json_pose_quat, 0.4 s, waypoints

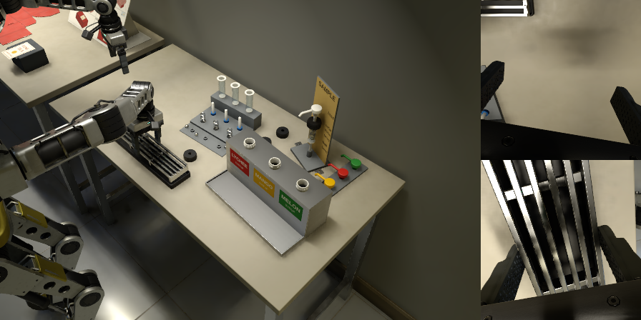R 483 43 53, -10 -6 -99, -97 -23 11, 74. L 510 280 240, 0 0 -100, 0 100 0, 110. Base. Camera 209 -1016 1062, 36 60 -72, 86 -52 0
{"right": {"position": [0.483, 0.043, 0.053], "rotation": [0.055, 0.784, -0.617, -0.021], "gripper": 0.074}, "left": {"position": [0.510, 0.280, 0.240], "rotation": [0.001, -0.001, 1.000, -0.001], "gripper": 0.110}, "base": [0.000, 0.000, 0.000]}

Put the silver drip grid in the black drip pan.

{"right": {"position": [0.483, 0.043, 0.040], "rotation": [0.060, 0.784, -0.617, -0.021], "gripper": 0.066}}
